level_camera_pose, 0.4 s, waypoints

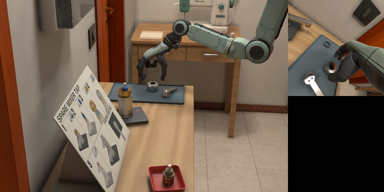R 43 716 1834, 0 100 -1, -98 0 18, 69, tips 20 12 149, 31 100 150, 8 100 150, -13 49 80. Base. Camera 790, 0 41 91, 100 0 0
R511679709500600499402500518069t500500500i500500500m500500500r500500500 B500500500

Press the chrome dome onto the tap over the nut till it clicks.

R511681709500600500402500518068t500502500i500499500m500498500
